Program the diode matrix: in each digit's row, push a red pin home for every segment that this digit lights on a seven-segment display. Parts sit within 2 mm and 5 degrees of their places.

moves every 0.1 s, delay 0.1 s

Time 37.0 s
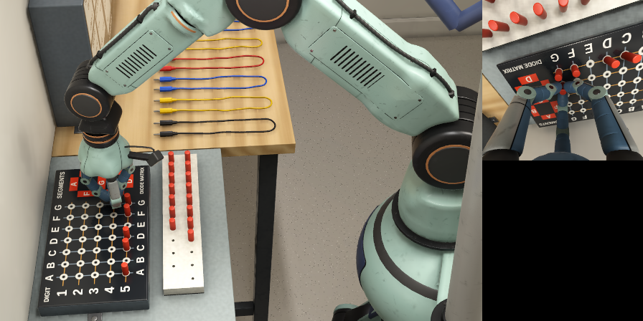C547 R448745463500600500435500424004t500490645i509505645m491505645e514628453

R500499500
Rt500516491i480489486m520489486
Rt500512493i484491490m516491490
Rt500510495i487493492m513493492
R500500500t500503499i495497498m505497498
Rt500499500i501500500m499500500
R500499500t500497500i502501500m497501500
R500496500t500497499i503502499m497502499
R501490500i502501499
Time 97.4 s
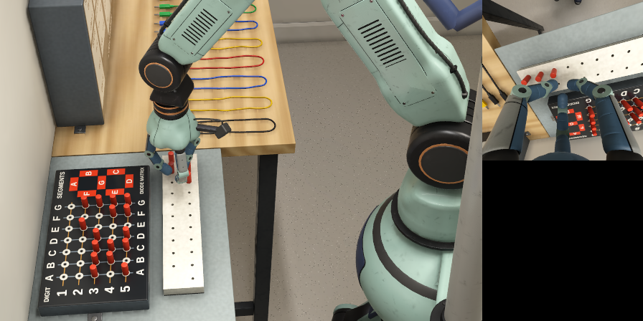C547 R478742477499600500435499424018t500483646i515508646m486508646e530613458

R509502506
hold
hold
hold
R500508500t500505500i496498500m504498500
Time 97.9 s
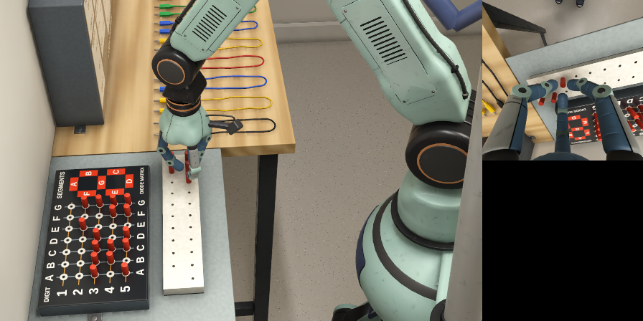C547 R482743479500600500435500424018t500483646i515508646m486508646e532612460

R499515500
R499513500t500505500
Rt500504500i496498500m504498500
R501502500t500503499i496498498m504497498
R501499500t500511494i486492491m515491491
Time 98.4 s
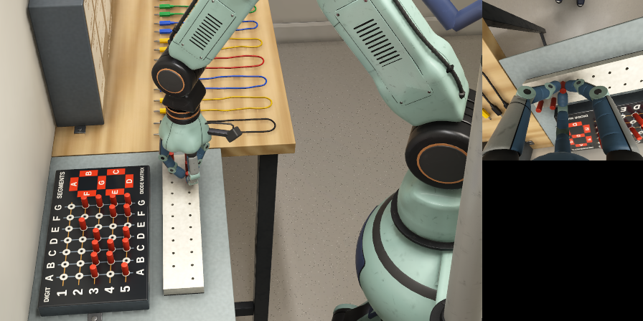C547 R481747479500600500435500424008t500488647i511506647m489506647e529615461

R500488500t500518488i477487483m523487482
R498475499t500517489i479488485m521488484
R491472492t500515491i481489487m520489486
R482476484t500516491i479488485m521488485
R469483475t500517490i477487484m522487484
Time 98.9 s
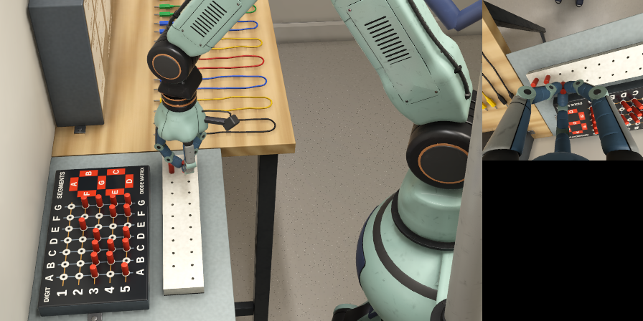C547 R479738477500600500435500424004t500490645i510505645m491505645e534611459

R461489469i477487483m522487483
R458495465
R457499464i478487484
R458505465
R458509466
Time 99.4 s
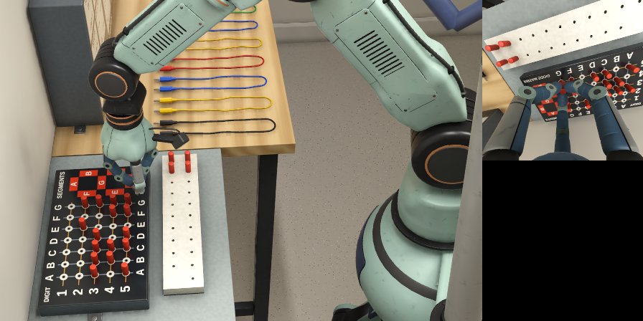C547 R457734459500600501435501424004t500490645i510505645m491505645e526616451

R459512466
R461514468
R472512476
R482509485
R491504494
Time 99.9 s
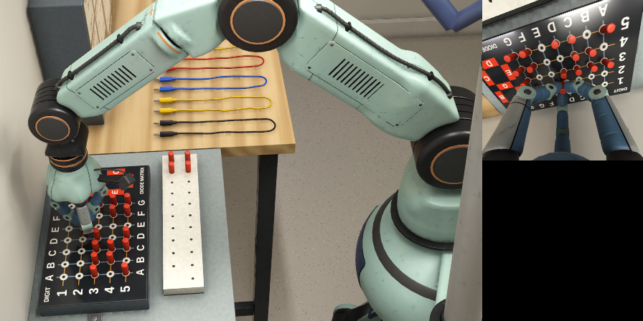C547 R438740443501600500435501424004t500490645i510505645m491505645e511630444

R498501499
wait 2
R500500500
hold
R499501500m522488484
R499503500
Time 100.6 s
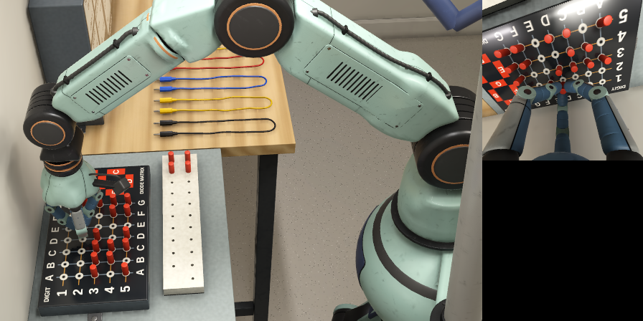C547 R437741442500600500435500424004t500490645i510505645m491505645e510631443

R499505501
R499506501
R500509500
R500513500
R500515500
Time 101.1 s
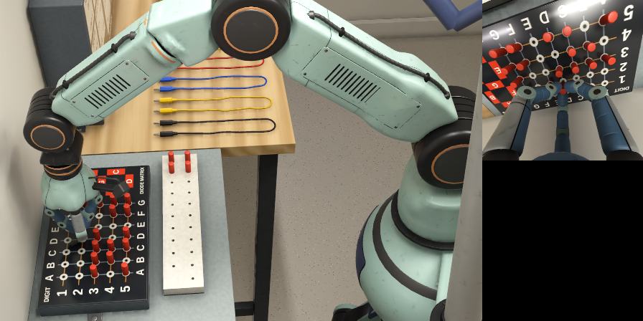C547 R436743442500600500435500424004t500490645i510505645m491505645e509633443

R500514500
R500508500
R500501500t500518489i477487483m523487483
R500498500
hold
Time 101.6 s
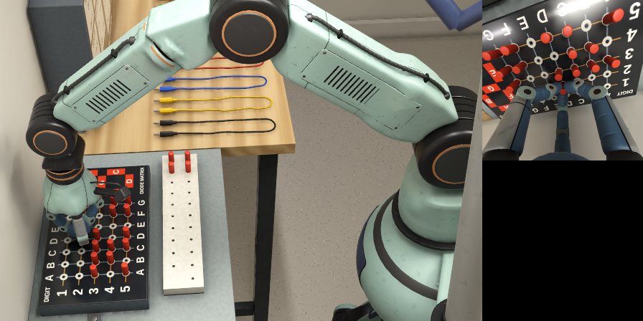C547 R436745442500600500435500424004t500490645i510505645m491505645e508634443

hold
Rt500514492i481490488m518489487
Rt500505498i493496497m507496497
R500498500t500499500i501500500m499500500
R500495500t500497500i503501500m497502500
R500488500t500497499i502501499
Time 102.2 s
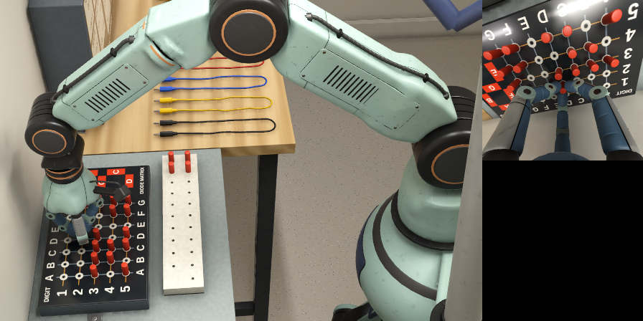C547 R436745442500600500435500424008t500488646i511506646m490506646e508634443

R501482502
R507483509t500498500i501501500m498501500
R515488518t500497501m497501501
R525494529i502502501m497501501
R531499537m498501501
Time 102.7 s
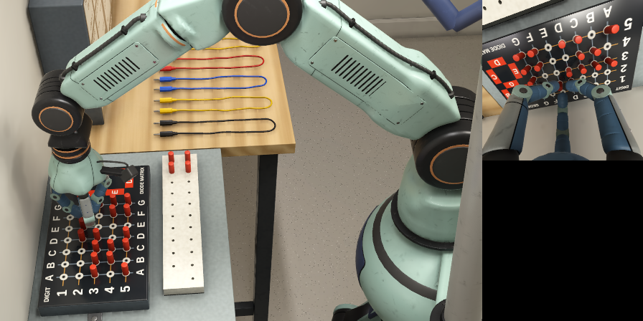C547 R441737448500600500435500424014t500485646i513507645m487507646e513628445

R534502540t500498501
R535505541i501501501
R535507541
R534507540m499501500
R533507539
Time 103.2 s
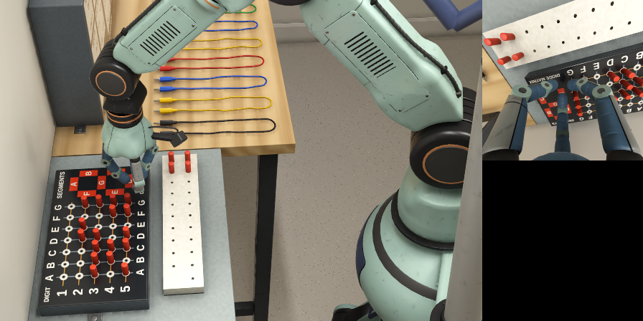C547 R460740470500600500435500424018t500483647i515509647m486508646e522619455

R532507537
R524505528
R515503518
R507502509
hold
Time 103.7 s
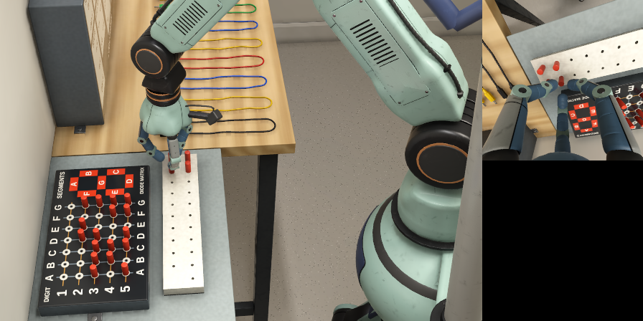C547 R473742485500600500435500424019t500483647i515509647m485509646e528617463

hold
hold
R500509500t500505500i496497500m504498500
R500516500
R500513500t500505500i495497500m504498500
R500505500t500505500i495498500m504498500
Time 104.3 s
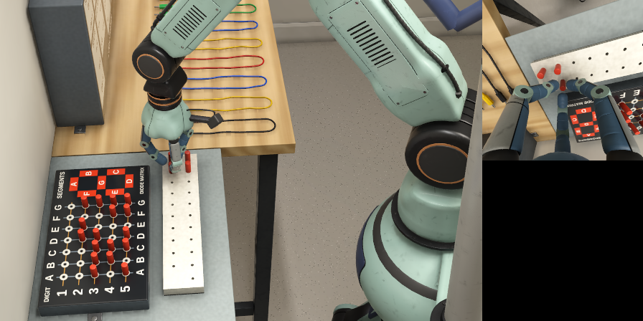C547 R473746486500600500435500424013t500486647i513507647m487508647e526618464

R500502500t500502499i497499499m502499499
R500499500t500509495i489494493m511494494
R500490500t500514491i482489486m518489487
R500480499t500514492i482489487m518489488
R497476495t500514492m519489487
